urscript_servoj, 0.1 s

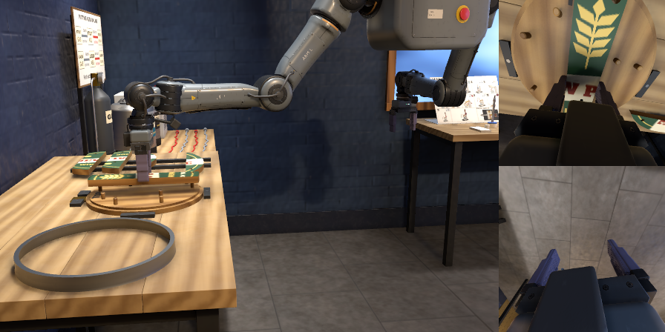R joints 19 4 15 80 -7 -99 -9, 529 -365 857, 0 0 -100, 0 -100 0, 94. L joints 3 33 83 63 8 -96 -18, 83 820 886, 0 0 -100, 96 -27 -1, 56. Torso joints 507. Base. Camera -1213 1019 1208, 91 -35 -23, -36 -93 -2
servoj([0.3306, 0.0700, 0.2586, 1.3892, -0.1185, -1.7275, -0.1499]) # right
rq_move(0) # right
servoj([0.0489, 0.5822, 1.4465, 1.1002, 0.1338, -1.6823, -0.3075]) # left
rq_move(103) # left
set_torso([0.507])
set_base([0.000, 0.000, 0.0000])

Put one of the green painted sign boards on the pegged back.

servoj([0.0573, 0.5851, 1.4535, 1.0725, 0.1269, -1.6606, -0.3160]) # left
rq_move(129) # left
set_base([0.000, 0.000, 0.0002])
